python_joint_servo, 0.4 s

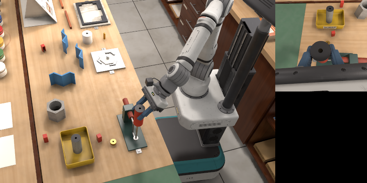R joints -51 -2 115 -41 37 -117, 443 339 229, 65 18 -74, 27 -96 0, 39. Torso joints 395. Camera 631 1062 1256, -15 -62 -77, -99 15 7
arm.servo_j([-0.898, -0.027, 2.008, -0.716, 0.647, -2.044])
arm.gripper.move(0.039)
torso.move(0.395)

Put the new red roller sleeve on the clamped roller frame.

arm.servo_j([-0.897, -0.010, 2.038, -0.758, 0.611, -1.992])
arm.gripper.move(0.000)
